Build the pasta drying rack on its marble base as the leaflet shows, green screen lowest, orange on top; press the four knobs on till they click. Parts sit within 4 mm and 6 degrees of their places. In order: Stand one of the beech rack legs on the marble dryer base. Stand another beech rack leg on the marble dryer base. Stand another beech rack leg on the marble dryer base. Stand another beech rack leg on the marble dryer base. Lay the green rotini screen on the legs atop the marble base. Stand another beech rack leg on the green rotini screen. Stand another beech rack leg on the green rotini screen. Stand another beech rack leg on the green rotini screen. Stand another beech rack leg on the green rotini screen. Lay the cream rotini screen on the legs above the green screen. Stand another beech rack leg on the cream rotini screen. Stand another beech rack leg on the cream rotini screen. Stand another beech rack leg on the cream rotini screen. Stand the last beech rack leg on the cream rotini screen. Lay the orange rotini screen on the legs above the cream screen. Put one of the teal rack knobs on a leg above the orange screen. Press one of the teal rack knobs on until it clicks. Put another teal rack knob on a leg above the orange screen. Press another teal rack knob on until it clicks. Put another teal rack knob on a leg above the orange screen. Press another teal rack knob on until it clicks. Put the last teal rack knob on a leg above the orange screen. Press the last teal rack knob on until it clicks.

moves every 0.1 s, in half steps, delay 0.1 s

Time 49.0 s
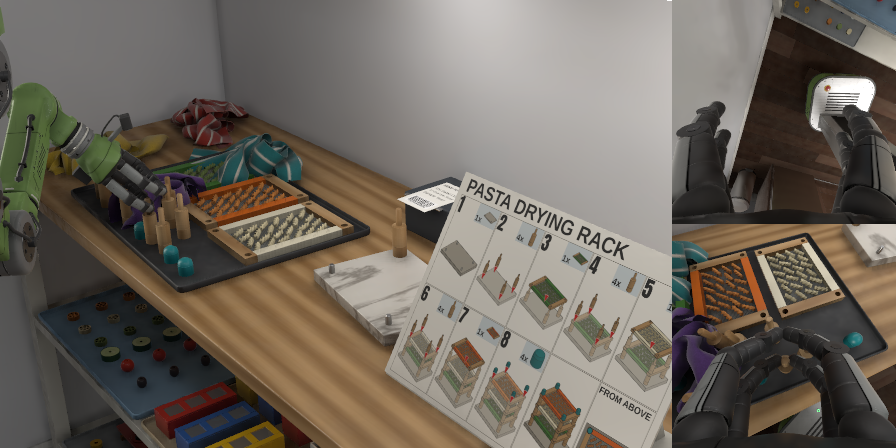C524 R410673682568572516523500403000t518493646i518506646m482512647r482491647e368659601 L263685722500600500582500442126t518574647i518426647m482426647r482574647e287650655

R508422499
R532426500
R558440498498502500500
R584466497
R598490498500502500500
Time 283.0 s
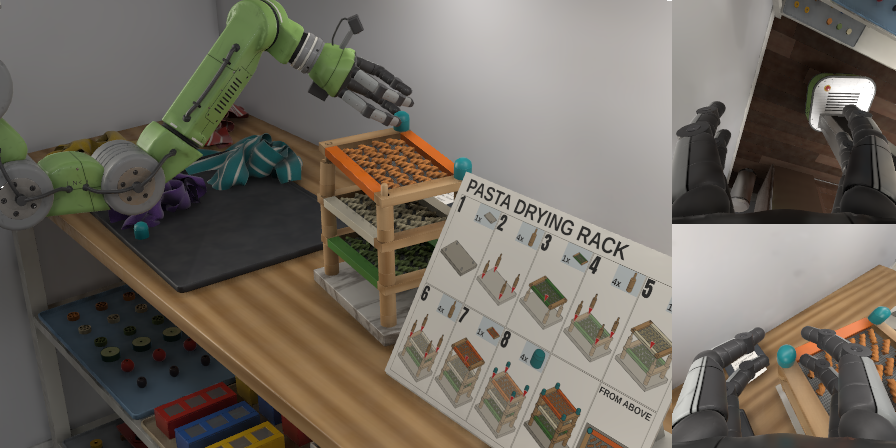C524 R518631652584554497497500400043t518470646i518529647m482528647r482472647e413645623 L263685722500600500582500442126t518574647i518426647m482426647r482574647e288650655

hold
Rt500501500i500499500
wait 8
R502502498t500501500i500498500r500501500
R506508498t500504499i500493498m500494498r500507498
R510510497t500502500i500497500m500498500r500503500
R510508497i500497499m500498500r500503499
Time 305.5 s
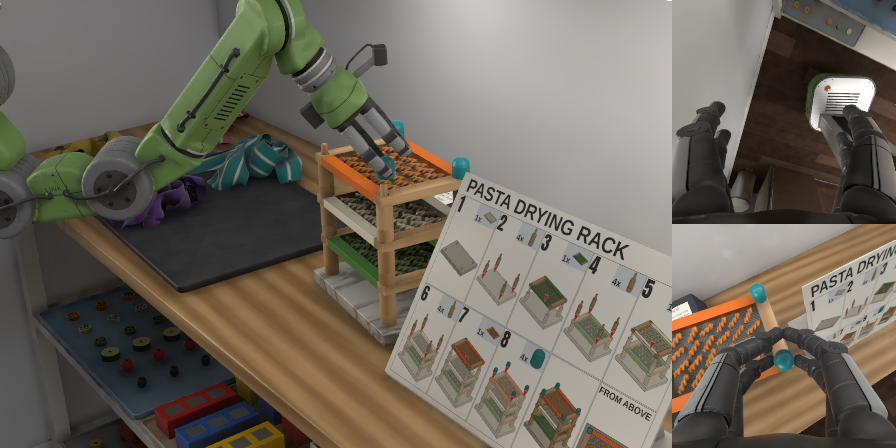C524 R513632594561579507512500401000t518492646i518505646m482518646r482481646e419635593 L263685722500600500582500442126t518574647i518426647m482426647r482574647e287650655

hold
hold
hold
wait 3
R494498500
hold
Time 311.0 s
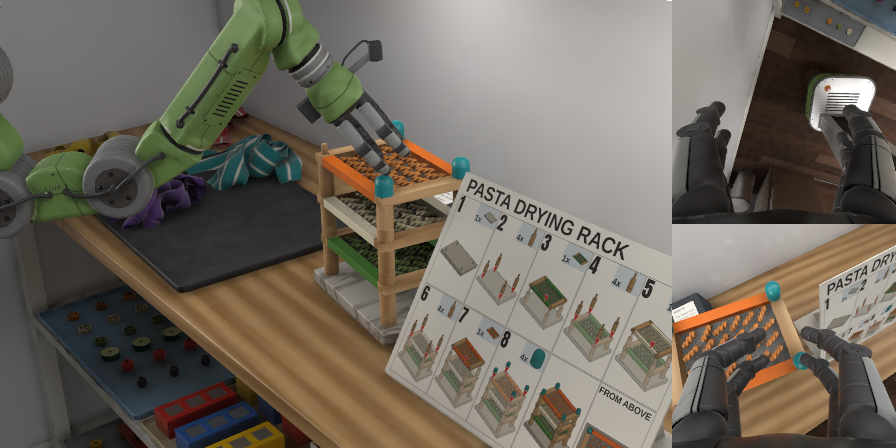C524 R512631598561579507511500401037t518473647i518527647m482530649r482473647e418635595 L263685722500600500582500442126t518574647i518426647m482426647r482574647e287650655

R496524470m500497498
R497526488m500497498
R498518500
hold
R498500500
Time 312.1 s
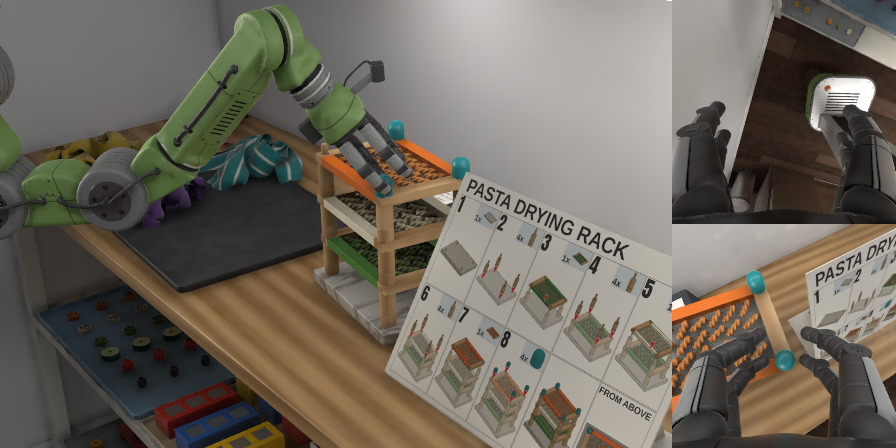C524 R512637594561579507511500401036t518474647i518526647m482526647r482474647e417639593 L263685722500600500582500442126t518574647i518426647m482426647r482574647e287650655

R496506498t500505500i500495500m500494500r500505500
R496502498500502500500t500505500i500495500m500494500r500505500
Rt500505500i500495500m500494500r500505500
R498498500500502500500t500505500i500495500m500497500r500505500
R498498500500504500500t500505500i500495500m500500499r500505500
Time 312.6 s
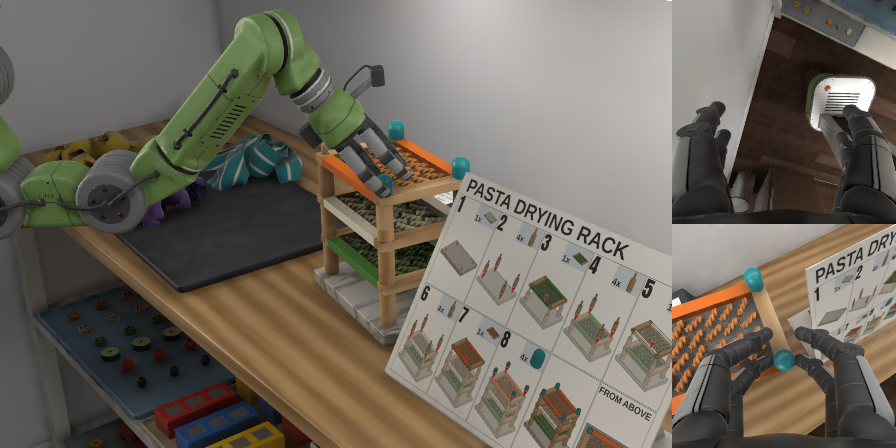C524 R512638594561579506509500400018t518483647i518518647m482519648r482481647e416639594 L263685722500600500582500442126t518574647i518426647m482426647r482574647e287650655

Rt500505500i500495500m500500499r500500499
R496498500500504498500t500505500i500495500r500499499
Rt500505500i500495500r500499500
R498498498500504500500t500505500i500495500
Rt500505500i500495500
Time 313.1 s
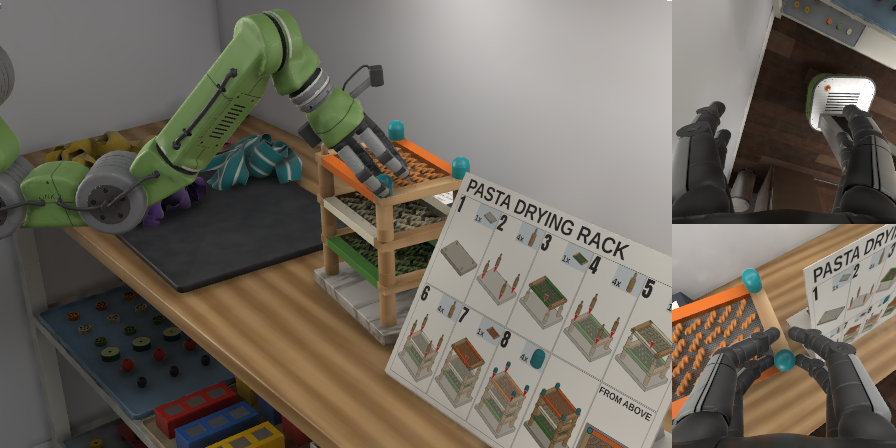C524 R512638594561579503506500400003t518491647i518510647m482520647r482480647e416640594 L263685722500600500582500442126t518574647i518426647m482426647r482574647e287650655

R498498498500502500500t500505500i500495500
R498498498500504500500t500504500i500495500
R496494500t500502498i500496498m500495498r500505498
R496492500500500500500t500505497i500492496m500490497r500511497
R498492498500496500500t500502498i500496497m500494498r500506498
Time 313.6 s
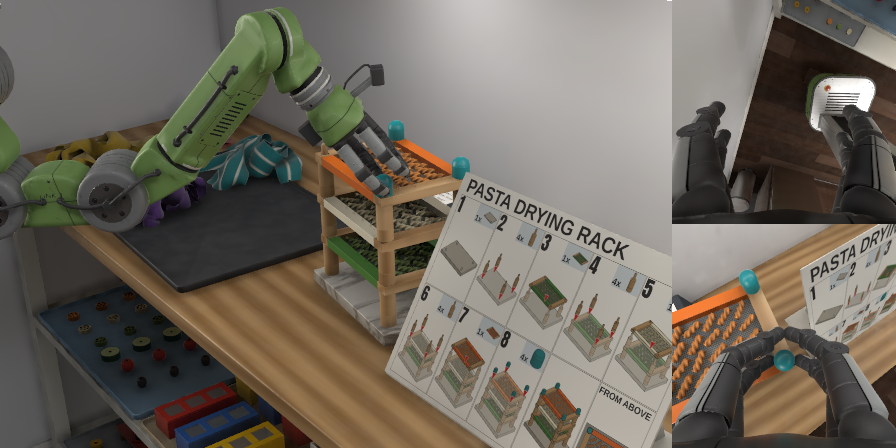C524 R512638594561579502504500400000t518494646i518507646m482519646r482482646e416639595 L263685722500600500582500442126t518574647i518426647m482426647r482574647e287650655

R498490498500492500500
R496492500500490500500
R496496498500490498500
R496496498
hold
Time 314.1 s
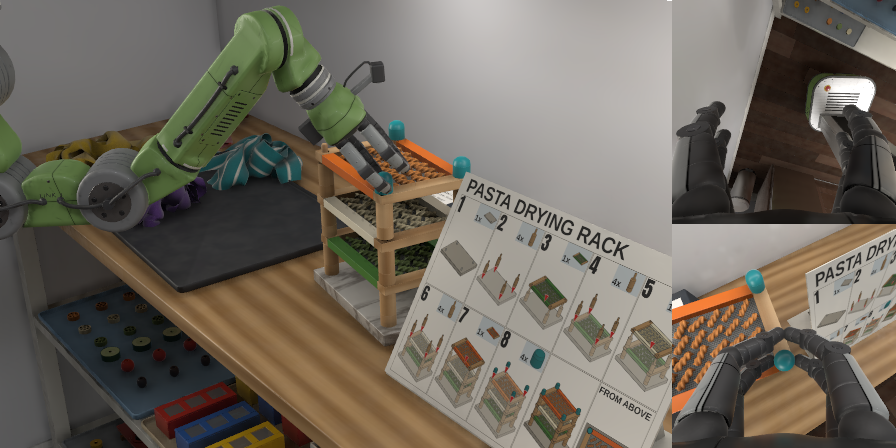C524 R512637594561579507511500401000t518494646i518507646m482519646r482481647e416639593 L263685722500600500582500442126t518574647i518426647m482426647r482574647e287650655

R496496500
hold
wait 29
R496502498t500500499i500499499m500496499r500504499
R496508498500502500500t500491501i500508501m500502500r500498500
R496506500502504500500t500481501i500518501m500508500r500491500
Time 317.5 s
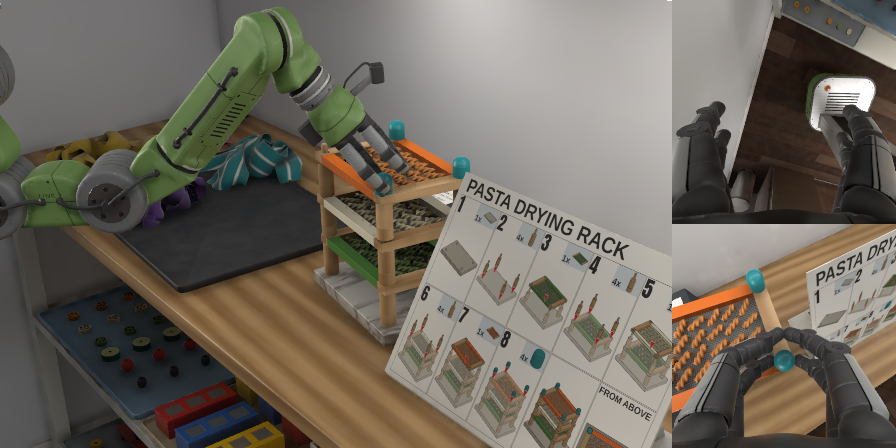C524 R512638594561579506510500401006t518489646i518511646m482520646r482480647e416639593 L263685722500600500582500442126t518574647i518426647m482426647r482574647e287650655

R498496500502504500500t500478501i500522501m500511500r500489500
R498470500
R494442502
R479428517
R462434538
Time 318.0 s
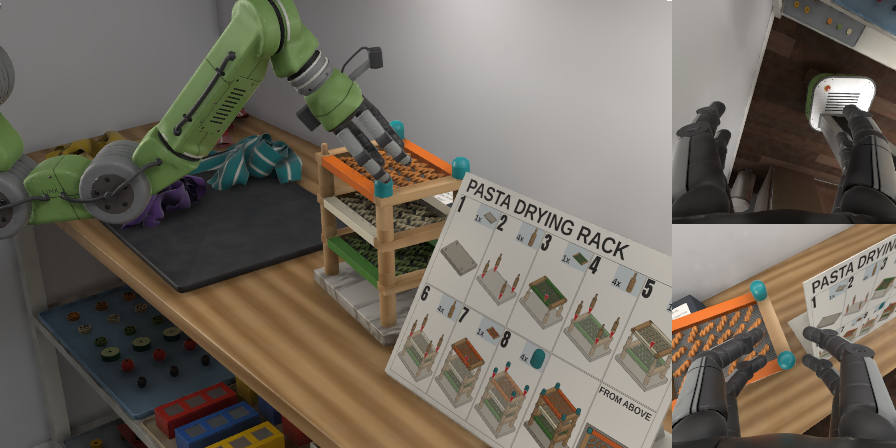C524 R510626597562579506509500400044t518470647i518530647m482530647r482470647e418633594 L263685722500600500582500442126t518574647i518426647m482426647r482574647e287650655

R444464560500500498500
R431496575
R425512581500498498500
R425516581
R425516579500500500500
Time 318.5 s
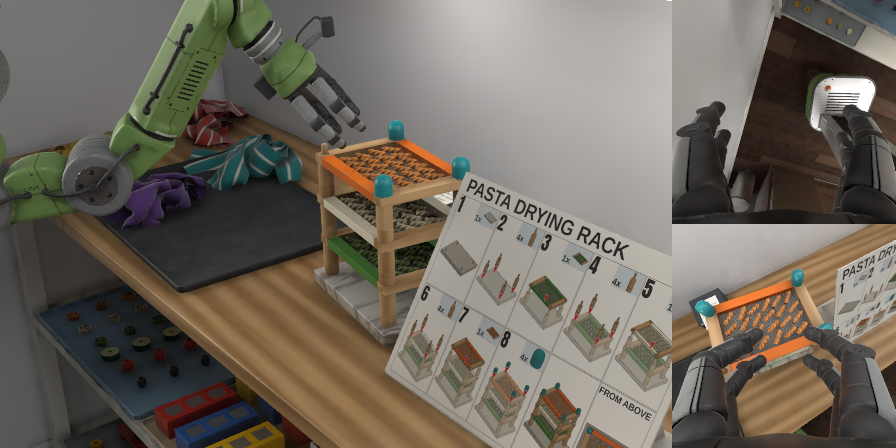C524 R491626618564577506510500400044t518470647i518530647m482530647r482470647e406637603 L263685722500600500582500442126t518574647i518426647m482426647r482574647e287650655

R425516581500500500500
R427516581500498500500
R427518581502498500500
R425520581502498498500
R425520579
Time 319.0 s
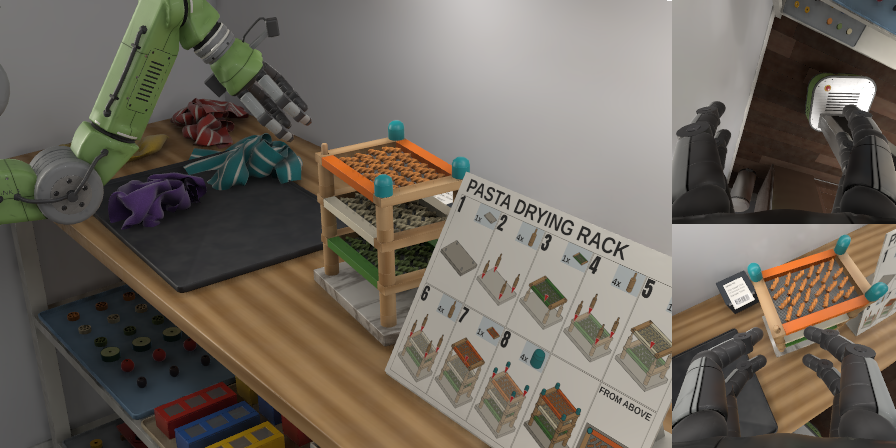C524 R473630638565575507511500401045t518470647i518530647m482530647r482470647e391643609 L263685722500600500582500442126t518574647i518426647m482426647r482574647e287650655

R427522579500500500500
R429526579500500500500
R429530579500500498500
R429532577
R431536577
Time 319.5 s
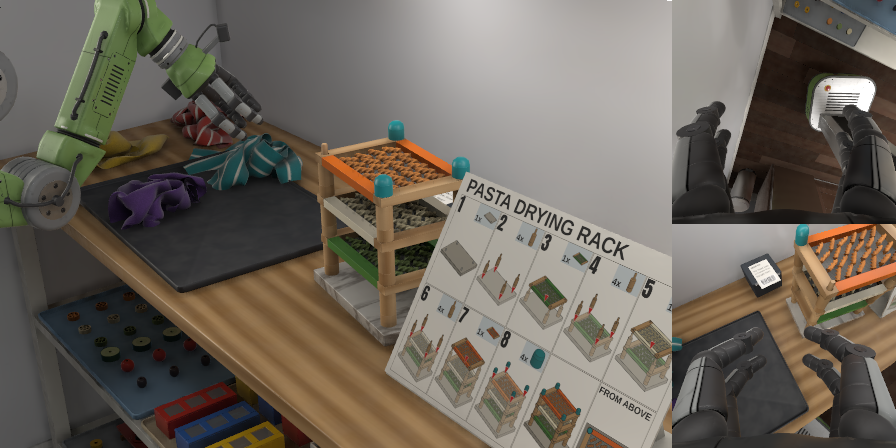C524 R453637660567574506510499401045t518470647i518530647m482530647r482470647e380647613 L263685722500600500582500442126t518574647i518426647m482426647r482574647e287650655

R431538577502500500500
R433540574502500498500
R433542572
R435544572502498498500
R435548572
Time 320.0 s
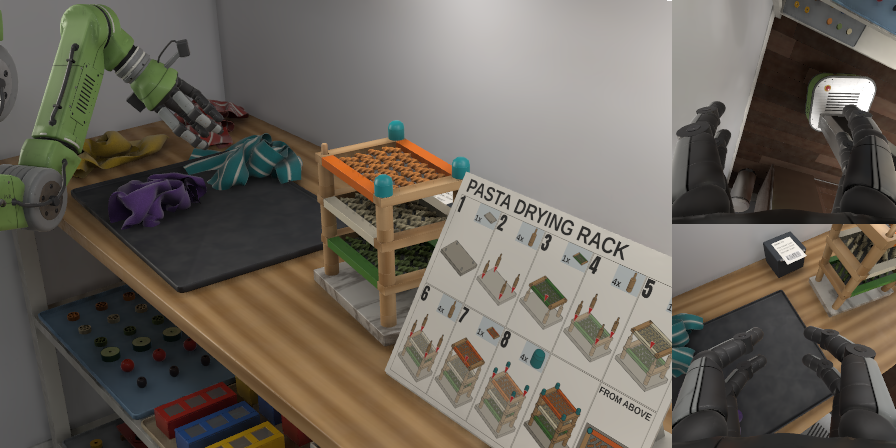C524 R433650683569572507510500400045t518470647i518530647m482530647r482470647e375651618 L263685722500600500582500442126t518574647i518426647m482426647r482574647e287650655

R434550570
R436550568500500500500
R436552570500500498500
R436552570
R434552570502498500500
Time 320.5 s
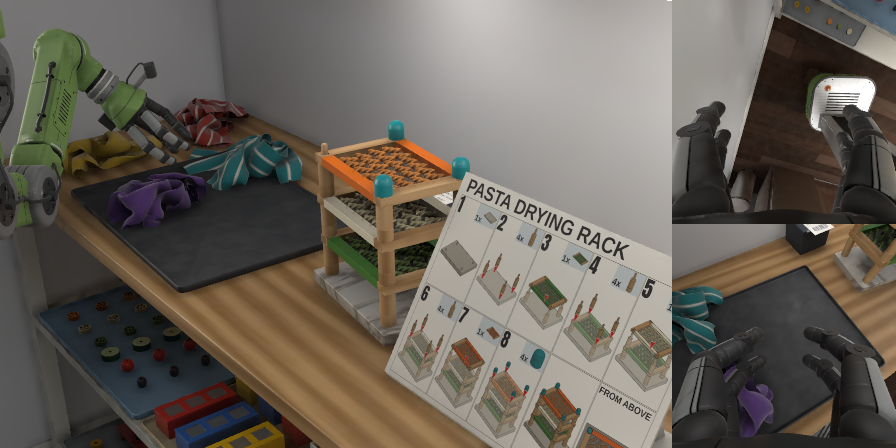C524 R415664703570571506509499400045t518470647i518530647m482530647r482470647e370653628 L263685722500600500582500442126t518574647i518426647m482426647r482574647e288650655

R436550570502498500500
R436550568502498498500
R436550568
R440548566
R446544562504500500500
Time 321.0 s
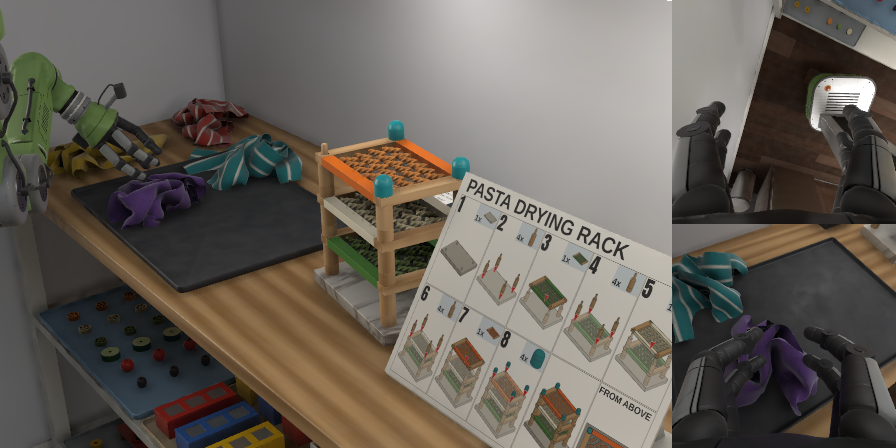C524 R399677720571570506509499400045t518470647i518530647m482530647r482470647e363653642 L263685722500600500582500442126t518574647i518426647m482426647r482574647e288650654

R457534547
R472522530
R487512515
hold
hold
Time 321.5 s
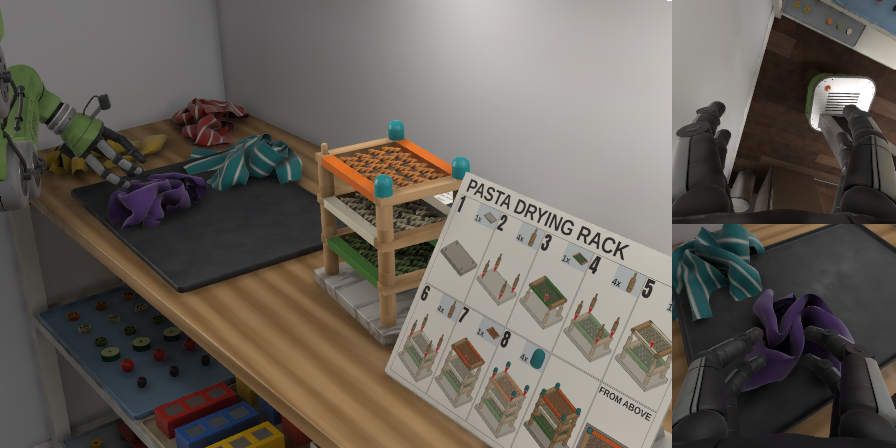C524 R392683728572569507509500400045t518470647i518530647m482530647r482470647e360651649 L263685722500600500582500442126t518574647i518426647m482426647r482574647e288650654

R502498498500498500500
hold
R500500498
hold
hold
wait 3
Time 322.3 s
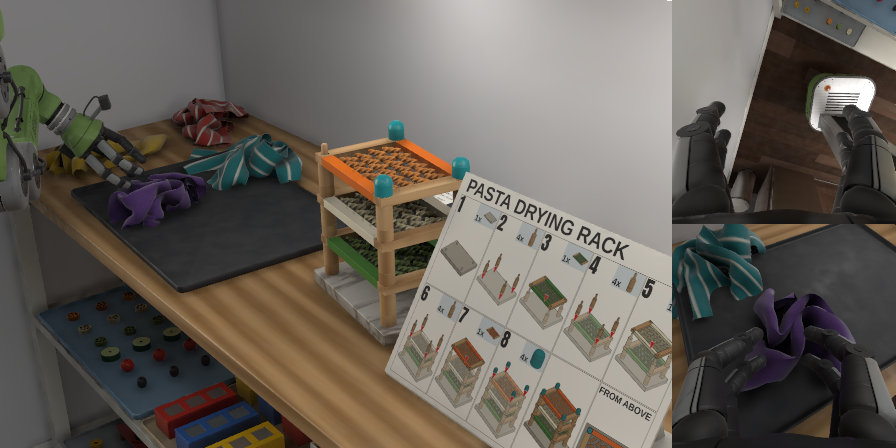C524 R392683728572569507510500400045t518470647i518530647m482530647r482470647e360651649 L263685722500600500582500442126t518574647i518426647m482426647r482574647e288650654

R504498496
hold
R502500496
hold
hold
R500516496t500502500i500498500m500498500r500502500
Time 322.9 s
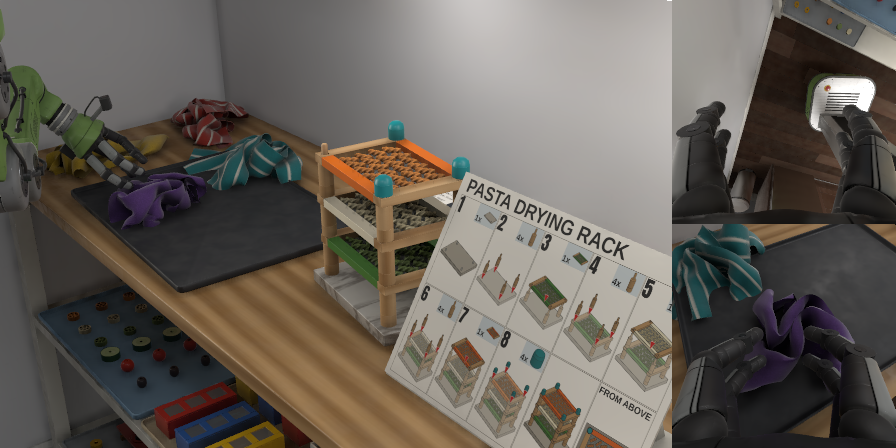C524 R393683728572569507510500400045t518470647i518530647m482530647r482470647e360652648 L263686722500600500582500442126t518574647i518426647m482426647r482574647e288650654

R500534496t500505500i500495500m500495500r500505500
R500544498t500505500i500495500r500505500
R500542498t500505500i500495500m500495500r500505500
R500530496t500505500i500495500m500495500r500505500
R500516496t500505500i500495500m500495500r500505500
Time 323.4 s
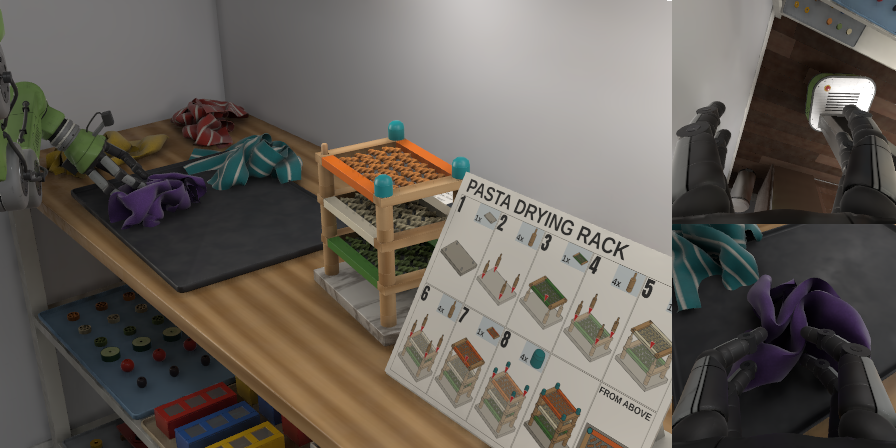C524 R392693728572569507510500400033t518476647i518525647m482525646r482476647e360655647 L263686722500600500582500442126t518574647i518426647m482426647r482574647e288650654

R500506498t500505500i500495500m500495500r500505500
Rt500505500i500495500m500495500r500505500
Rt500505500i500495500m500495500r500505500
Rt500505500i500495500m500499500r500501500
Rt500505500i500495500m500501500
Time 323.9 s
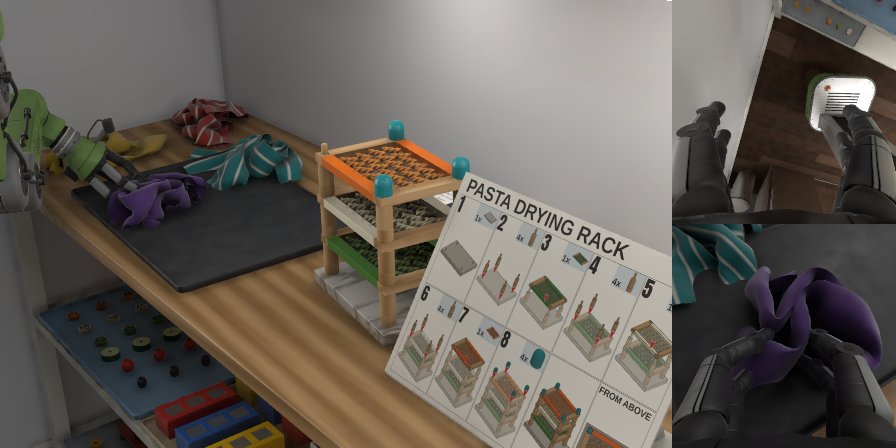C524 R392694728572569507510500400017t518484647i518517647m482519647r482481647e360655647 L263686722500600500582500442126t518574647i518426647m482426647r482574647e288650654

Rt500505500i500495500
Rt500505500i500495500
Rt500505500i500495500m500499500
Rt500505500i500495500
Rt500505500i500494500
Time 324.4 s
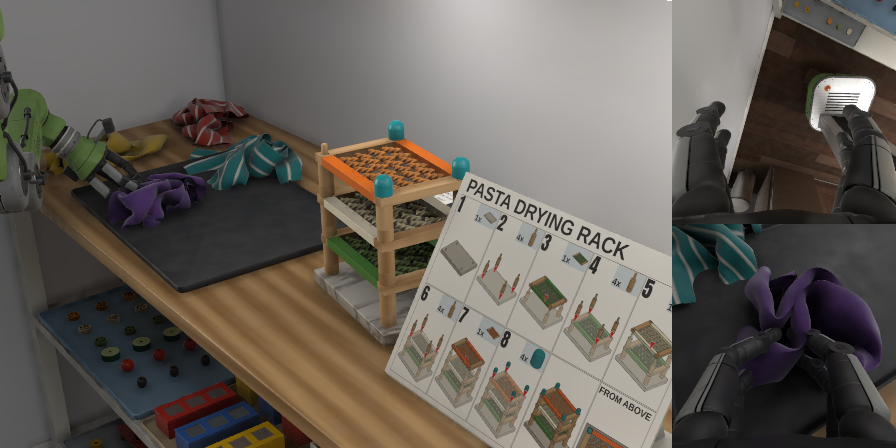C524 R392694728572569507510500400002t518492647i518510647m482521647r482481647e360656647 L263686722500600500582500442126t518574647i518426647m482426647r482574647e288650654

Rt500501499i500499499m500498499r500502499
Rt500503498i500494497m500492498r500508498
R504480494t500507496i500488494m500486495r500513495
R507456490t500509495i500486493m500484494r500516494
R528444472t500502499i500497498m500495498r500505498
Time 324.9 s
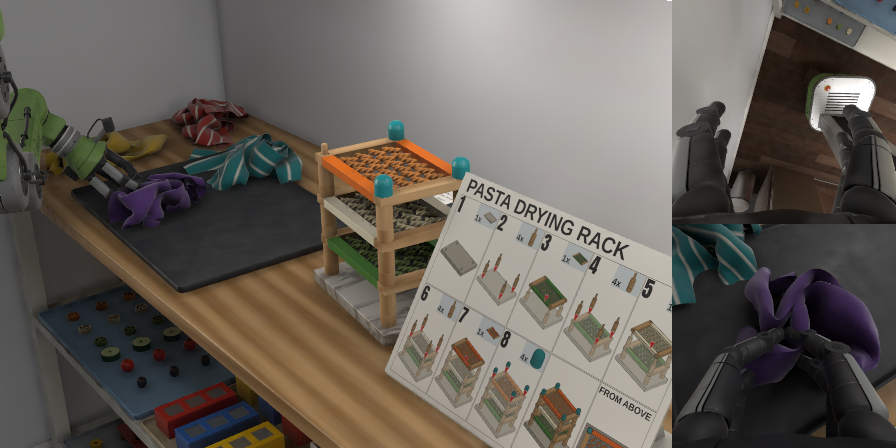C524 R393691727572569507510500401000t518495646i518506646m482519646r482483646e360655647 L263686722500600500582500442126t518574647i518426647m482426647r482574647e288650654

R551442453i500497499
R566444438500502500500t500501500i500498499
R572448431
R574454429t500502499
R574454431
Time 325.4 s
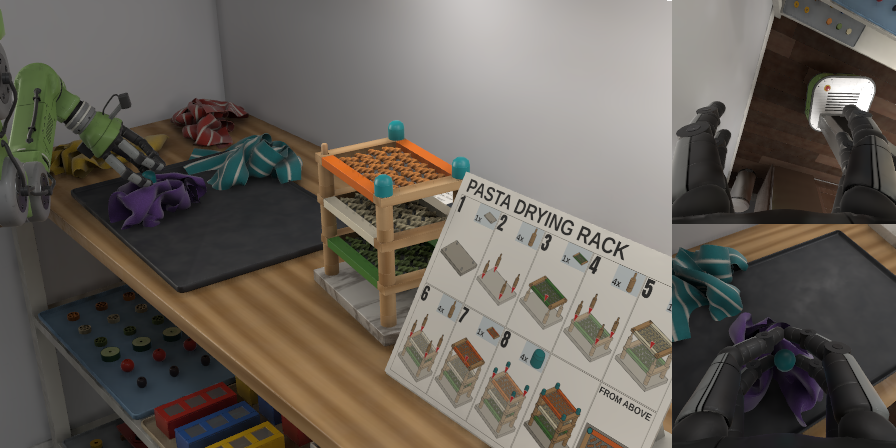C524 R408677713571570508510501401000t518494646i518507646m482519646r482482646e367657634 L263685722500600500582500442126t518574647i518426647m482426647r482574647e288650655

R576452431i500496499
R576452429
R576454429
R576454429
R576452429
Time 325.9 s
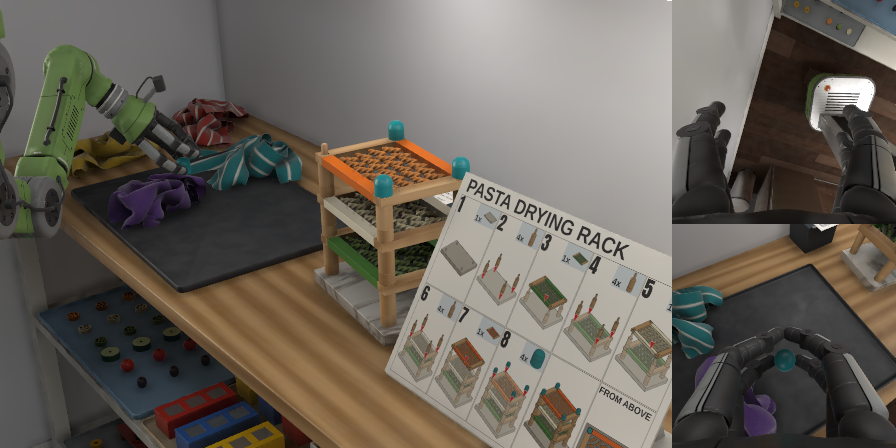C524 R430663693571570508510501401000t518494646i518507646m482519646r482482646e373657622 L263685722500600500582500442126t518574647i518426647m482426647r482574647e287650655

R574452429
R574454429
R574454429500504498500
R574452429
R572452431
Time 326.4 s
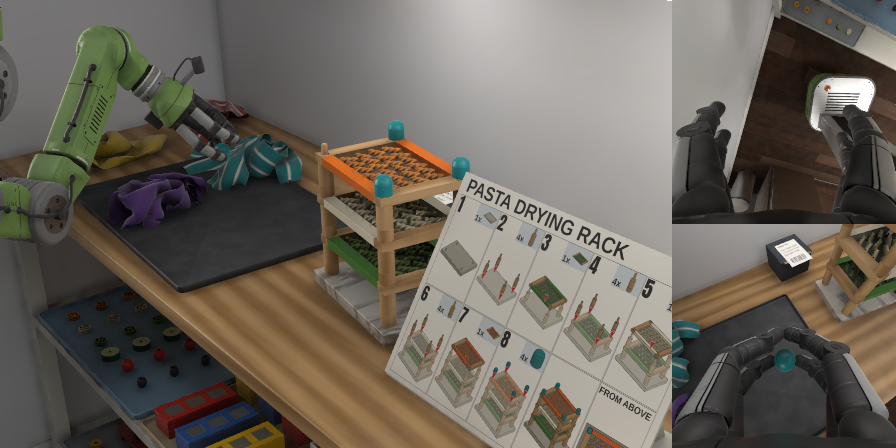C524 R449651676572570507509501400000t518494646i518507646m482519646r482482646e379655617 L263685722500600500582500442126t518574647i518426647m482426647r482574647e287650655

R572452431
R572452429
R572452429
R572452431
R572454431498502500500
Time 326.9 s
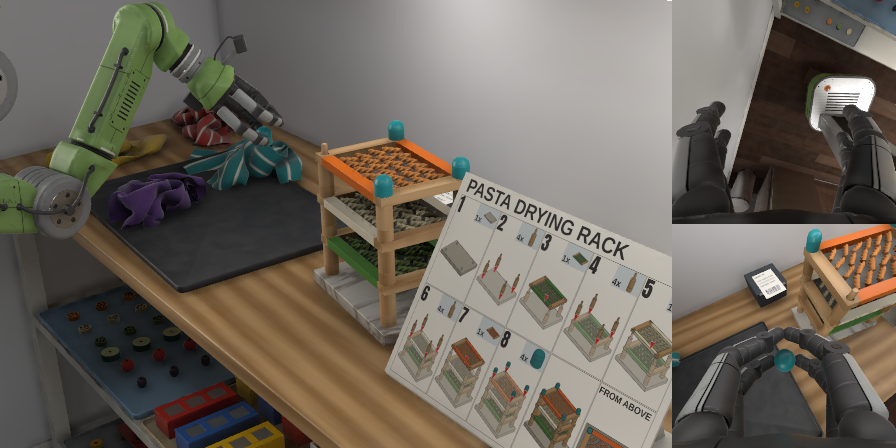C524 R471637656571570507509501400000t518494646i518507646m482519646r482482646e388649615 L263685722500600500582500442126t518574647i518426647m482426647r482574647e287650655

R572452429
R570458431
R566466436
R547490453
R526514472
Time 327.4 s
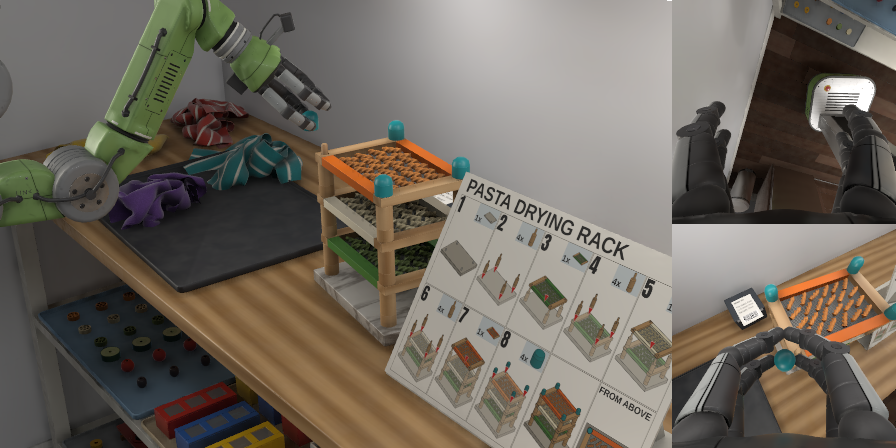C524 R488628640571570506508500400000t518494646i518507646m482519646r482482646e400643613 L263685722500600500582500442126t518574647i518426647m482426647r482574647e287650655

R509518487
hold
hold
R498500500
hold
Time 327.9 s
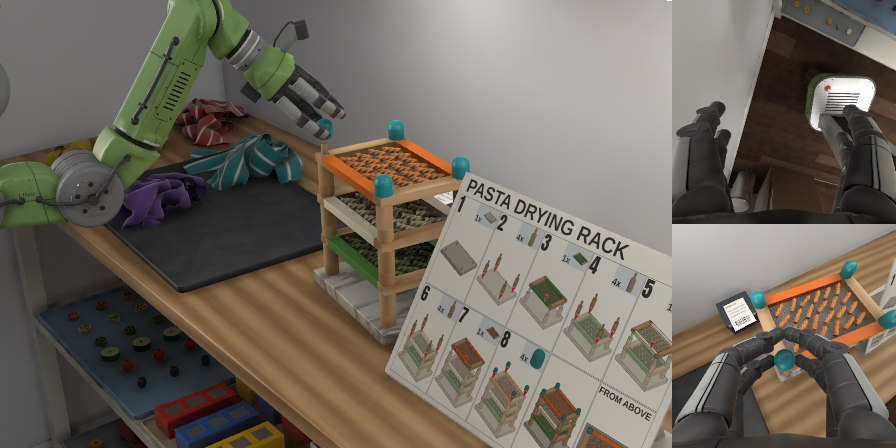C524 R491631638572570505508500400000t518494646i518507646m482519646r482482646e400645612 L263685722500600500582500442126t518574647i518426647m482426647r482574647e287650655

hold
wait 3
R496498498
hold
hold
hold
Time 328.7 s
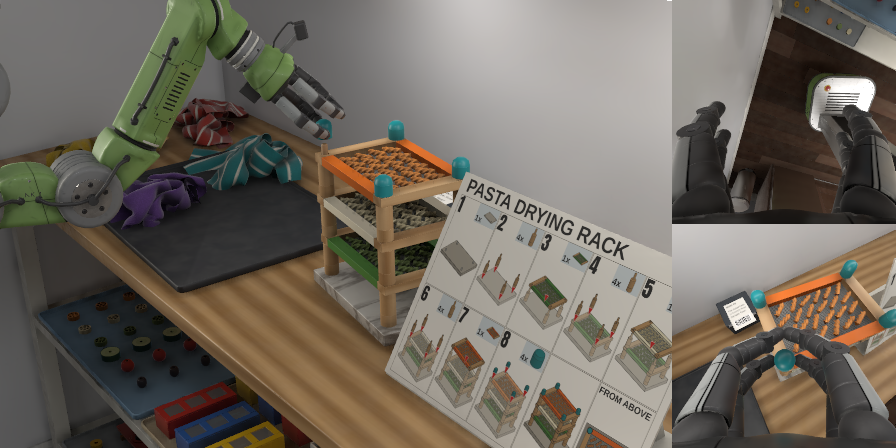C524 R490631638572570505508500400000t518494646i518507646m482519646r482482646e400645612 L263685722500600500582500442126t518574647i518426647m482426647r482574647e287650655

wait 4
R498502498
R498506498
R498508498
R498510498
R498514498
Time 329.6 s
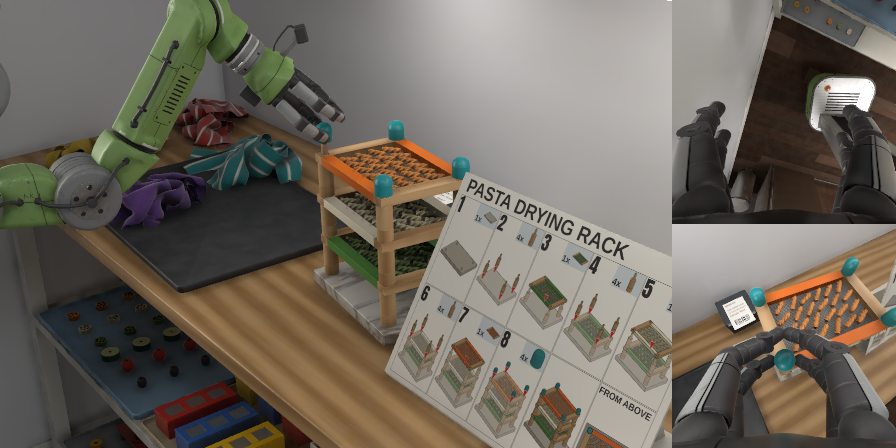C524 R490634638571570505508500400000t518494646i518507646m482519646r482482646e399646611 L263685722500600500582500442126t518574647i518426647m482426647r482574647e287650655

R498516498
R498516498
R498516498m500495499
hold
hold
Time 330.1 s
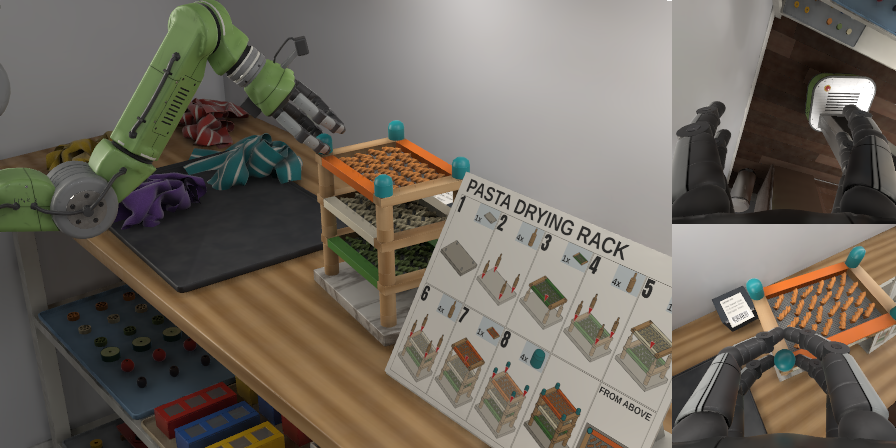C524 R490637638572570505508500400000t518494646i518507646m482519646r482482646e397649611 L263685722500600500582500442126t518574647i518426647m482426647r482574647e287650655

hold
hold
R498498498500502500500i500497498
Rt500496500i500503499m500498499r500501499
R500500498500502500500t500486501i500513500m500504500r500495500
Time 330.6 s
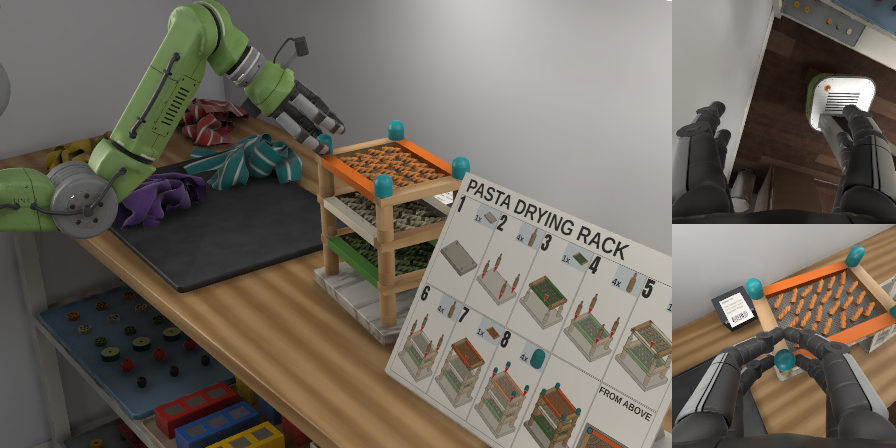C524 R490637638571570505507500400001t518492646i518508645m482520646r482481646e397649611 L263685722500600500582500442126t518574647i518426647m482426647r482574647e287650655

R500496498500504500500t500481501i500519501m500507500r500492500
R498478498t500485500m500507500r500492500
R496460502r500495500
R497460514m500502500
R496470528t500499500
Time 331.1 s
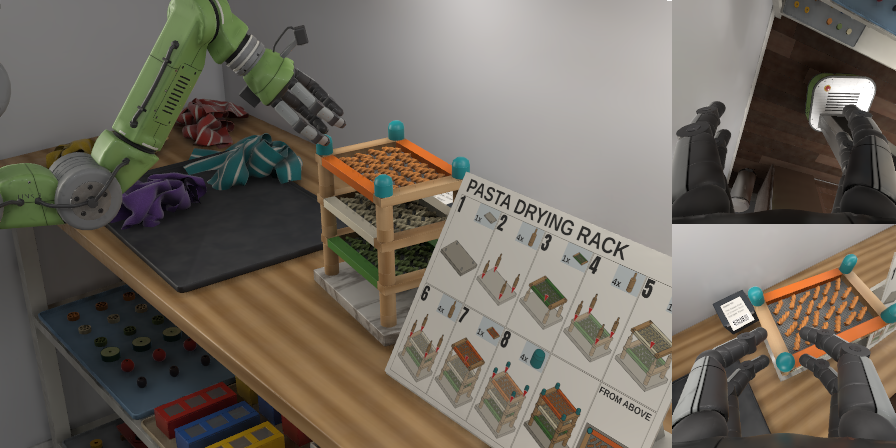C524 R490631640571570503505500400036t518474646i518526647m482527647r482473646e400644613 L263685722500600500582500442126t518574647i518426647m482426647r482574647e287650655

R496488530502498500500
R497504522
R501512512
R502516502500498500500
R502516498
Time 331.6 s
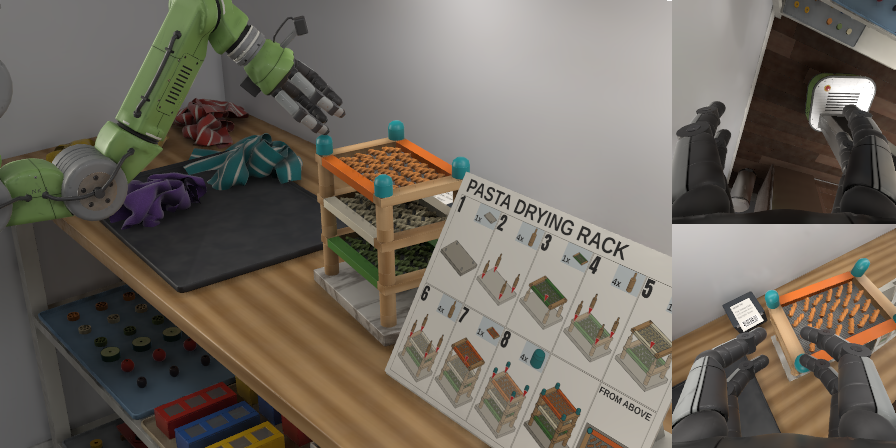C524 R490631645572569505507500400037t518474646i518526647m482526646r482473646e400644615 L263685722500600500582500442126t518574647i518426647m482426647r482574647e287650655

R504522498
R506526500
R506526502500498502500m500503502
R506526502
R506526502m500504503
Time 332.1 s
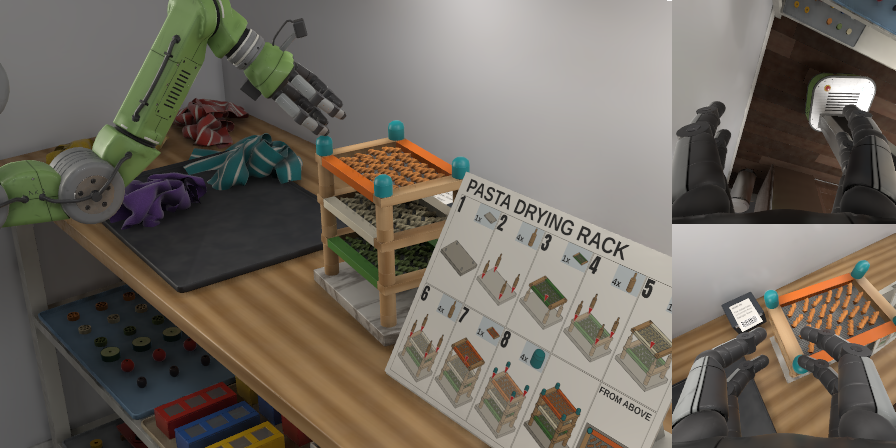C524 R490632644573569504507499400037t518474646i518526647m482524645r482473646e400645615 L262686722500600500582500442126t518574647i518426647m482426647r482574647e287650655

Rm500505504
hold
R504518502m500506504
R502508500
R500496494m500507503
R499488484
R500498468
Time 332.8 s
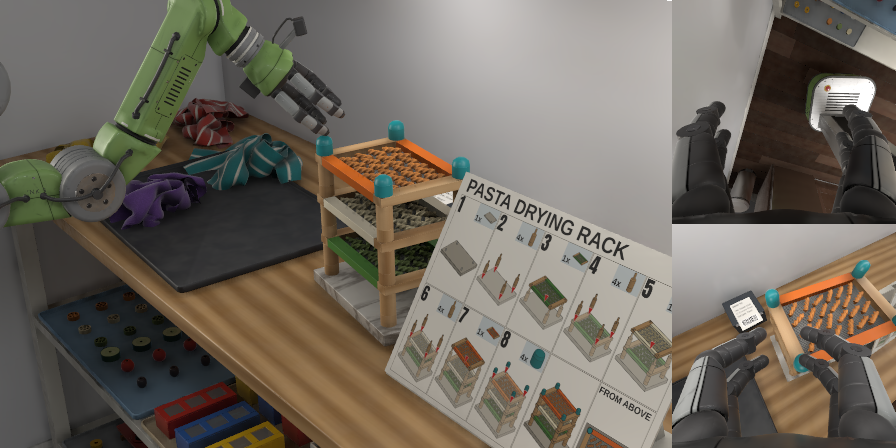C524 R490631644571570505508499400037t518474646i518526647m482529648r482473646e400644615 L263686722500600500582500442126t518574647i518426647m482426647r482574647e287650655

R497512460m500498499
R496524470m500496498
R497526488
R500518498
R500508502
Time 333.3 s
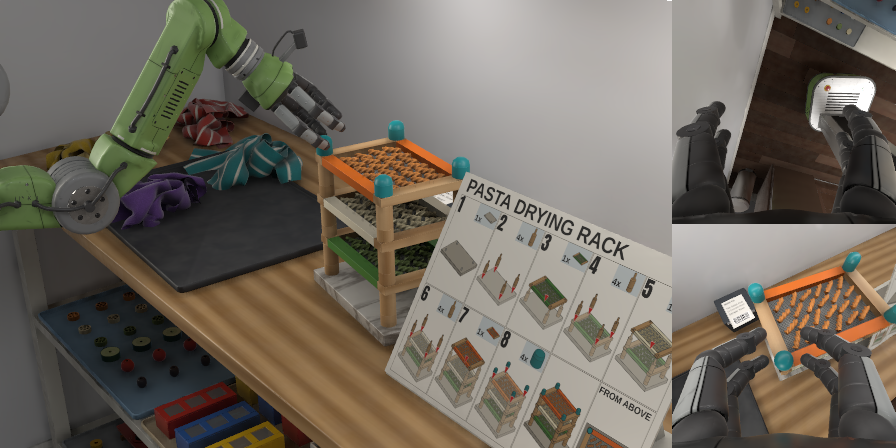C524 R490636638571570505508500400037t518474646i518526647m482527647r482473646e398648611 L263685722500600500582500442126t518574647i518426647m482426647r482574647e287650655

hold
hold
hold
hold
hold
